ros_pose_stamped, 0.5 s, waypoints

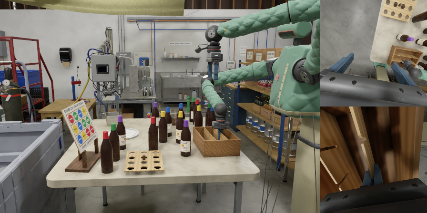R 557 5 72, 0 1 -100, -100 -5 0, 4. L 726 419 545, 0 0 -100, 0 -100 0, 110. Base. Camera 1053 1752 667, -4 -98 -20, -100 4 -1
right_pose: {position: {x: 0.5575, y: 0.0053, z: 0.0721}, orientation: {x: -0.723, y: 0.690, z: 0.005, w: 0.005}}
right_gripper: {position: 0.0039}
left_pose: {position: {x: 0.7264, y: 0.4188, z: 0.5454}, orientation: {x: 1.000, y: 0.000, z: -0.001, w: 0.000}}
left_gripper: {position: 0.1100}
base: {forward: 0.0000, left: 0.0000, turn_left: 0.000}

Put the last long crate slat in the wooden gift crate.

right_pose: {position: {x: 0.5582, y: 0.0051, z: 0.0660}, orientation: {x: -0.723, y: 0.690, z: 0.004, w: 0.005}}
right_gripper: {position: 0.0000}
left_pose: {position: {x: 0.7262, y: 0.4187, z: 0.5456}, orientation: {x: 1.000, y: 0.000, z: -0.001, w: 0.001}}
